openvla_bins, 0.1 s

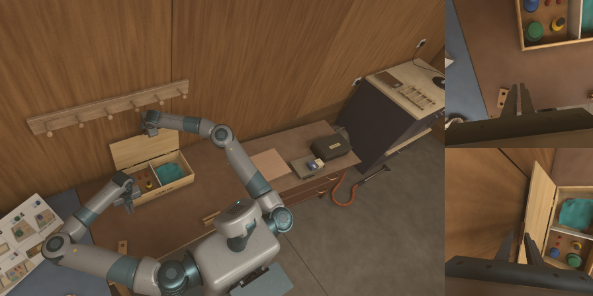R -424 -100 1549, -39 15 91, 36 93 0, 30. L -467 318 1421, -11 67 74, 84 -33 43, 9. Base. Camera 1537, 14 -62 -77

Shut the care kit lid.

126 131 132 126 129 127 60 128 128 128 128 128 128 60 128 128 128
